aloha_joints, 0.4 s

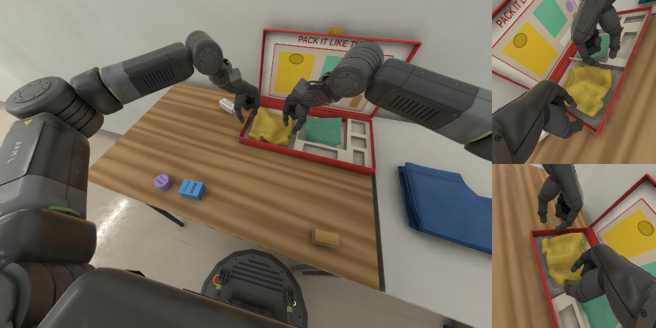R joints 100 29 -85 94 80 -63 32, 548 -11 90, -13 5 -99, 79 61 -7, 14, tips 15 26 124, 16 67 126, 7 43 74, -10 40 66, -22 39 59. L joints 100 43 -85 93 92 -63 11, 563 130 89, -14 -2 -99, -75 66 9, 14, tips 15 -27 124, 15 -67 125, 6 -44 74, -10 -40 66, -21 -39 59. Torso joints 185. Base. Camera 149 20 455, 53 16 -83, 24 -97 -4
[1.753, 0.745, -1.492, 1.615, 1.597, -1.101, 0.186, 0.14, 0.015, -0.027, 0.124, 0.015, -0.067, 0.125, 0.006, -0.044, 0.074, -0.010, -0.040, 0.066, -0.021, -0.039, 0.059, 1.742, 0.501, -1.483, 1.641, 1.395, -1.105, 0.566, 0.14, 0.015, 0.026, 0.124, 0.016, 0.067, 0.126, 0.007, 0.043, 0.074, -0.010, 0.040, 0.066, -0.022, 0.039, 0.059, 0.185, 0.000, 0.000, 0.000]

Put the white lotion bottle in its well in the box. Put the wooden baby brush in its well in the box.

[1.773, 0.835, -1.452, 1.560, 1.688, -1.168, 0.033, 0.17, 0.015, -0.025, 0.124, 0.015, -0.069, 0.125, 0.007, -0.044, 0.074, -0.010, -0.040, 0.066, -0.021, -0.039, 0.059, 1.757, 0.647, -1.435, 1.702, 1.476, -1.149, 0.468, 0.17, 0.015, 0.024, 0.124, 0.015, 0.069, 0.126, 0.007, 0.043, 0.074, -0.010, 0.040, 0.066, -0.021, 0.040, 0.058, 0.187, 0.000, 0.000, 0.000]
